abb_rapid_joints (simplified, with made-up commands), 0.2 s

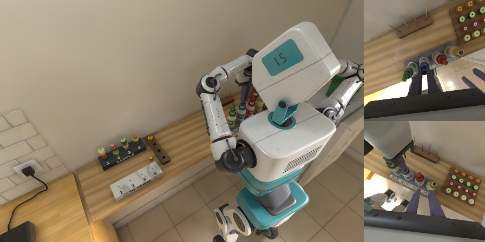R joints 137 72 -99 134 -68 89 -140, 349 -237 188, 34 15 -93, 41 -91 0, 27. L joints 119 -7 -93 72 -61 93 -109, 392 -107 167, 0 0 -100, -14 -99 0, 14. Torso joints 360. Base. Camera -282 566 921, 65 -28 -71, -43 -90 -4
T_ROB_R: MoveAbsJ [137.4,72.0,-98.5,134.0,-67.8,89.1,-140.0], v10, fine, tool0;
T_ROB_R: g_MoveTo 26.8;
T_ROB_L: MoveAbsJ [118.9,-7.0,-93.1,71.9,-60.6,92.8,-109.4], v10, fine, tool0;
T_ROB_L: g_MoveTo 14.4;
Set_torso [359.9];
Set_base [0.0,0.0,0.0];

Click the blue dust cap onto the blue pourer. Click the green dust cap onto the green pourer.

T_ROB_R: MoveAbsJ [137.4,72.1,-98.6,134.0,-67.9,89.0,-140.0], v10, fine, tool0;
T_ROB_L: MoveAbsJ [118.9,-7.0,-93.1,72.1,-60.7,92.7,-109.2], v10, fine, tool0;
T_ROB_L: g_MoveTo 0.2;
Set_base [-0.1,0.0,0.0];
